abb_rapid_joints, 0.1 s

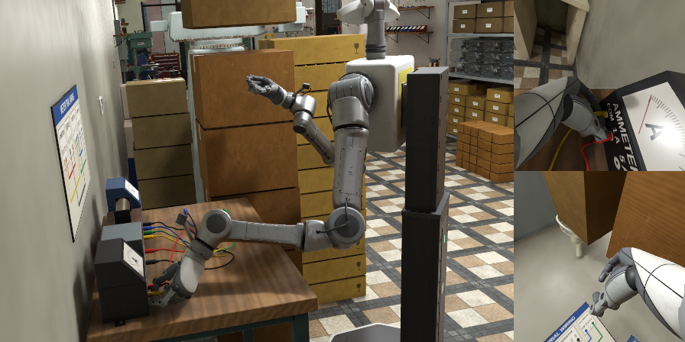R joints 19 12 -41 134 -38 -35 123, 501 22 460, 39 90 21, 78 -44 45, 12, tips 16 31 122, 18 71 124, 7 47 80, -11 43 71. L joints -11 31 28 94 2 -62 135, 402 798 34, 80 25 -54, 52 -75 42, 3, tips 18 -38 121, 20 -64 123, 7 -49 68, -11 -47 60. Torso joints 795. Base. Camera -373 1701 656, 44 -86 -27, -89 -44 -6
T_ROB_R: MoveAbsJ [19.4,12.1,-40.6,133.7,-38.0,-35.0,122.6], vmax, fine, tool0;
T_ROB_R: g_MoveTo 11.5;
T_ROB_R: Set_thumb [16.4,31.0,122.4];
T_ROB_R: Set_index [18.1,70.8,123.6];
T_ROB_R: Set_middle [6.7,46.8,80.0];
T_ROB_R: Set_ring [-10.6,43.4,71.5];
T_ROB_L: MoveAbsJ [-11.1,31.5,28.1,94.1,2.5,-61.9,134.8], vmax, fine, tool0;
T_ROB_L: g_MoveTo 2.6;
T_ROB_L: Set_thumb [17.7,-37.8,121.0];
T_ROB_L: Set_index [19.8,-64.1,122.8];
T_ROB_L: Set_middle [7.3,-49.0,68.1];
T_ROB_L: Set_ring [-10.7,-46.9,60.5];
Set_torso [795.5];
Set_base [0.0,0.0,0.0];

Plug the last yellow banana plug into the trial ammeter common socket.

T_ROB_R: MoveAbsJ [19.4,12.2,-40.5,133.9,-38.0,-35.0,122.6], vmax, fine, tool0;
T_ROB_R: g_MoveTo 11.8;
T_ROB_R: Set_thumb [16.7,30.6,122.3];
T_ROB_R: Set_index [18.1,70.5,123.5];
T_ROB_R: Set_middle [6.7,47.1,79.5];
T_ROB_R: Set_ring [-10.6,43.5,72.0];
T_ROB_L: MoveAbsJ [-11.4,31.4,28.2,94.8,2.7,-62.2,134.7], vmax, fine, tool0;
T_ROB_L: g_MoveTo 2.7;
T_ROB_L: Set_thumb [17.7,-36.8,121.0];
T_ROB_L: Set_index [20.0,-63.4,122.4];
T_ROB_L: Set_middle [7.4,-49.1,68.2];
T_ROB_L: Set_ring [-10.7,-47.0,60.6];
Set_base [-0.1,-0.1,0.0];
